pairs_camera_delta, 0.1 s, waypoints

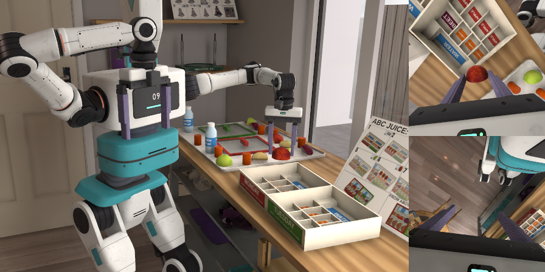R -155 -19 1076, 0 96 29, 66 -22 72, 128. L 284 57 1484, 0 96 29, -96 -7 25, 67. Base. Camera 1394, 0 -96 -29

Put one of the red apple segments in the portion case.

R: position x=-1 y=+0 z=+0 | L: position x=-15 y=+1 z=-15 rotation rx=+0.0 ry=+22.2 rz=+6.7 grip=-3 | base forward=+0 left=+0 turn_left=+0.0
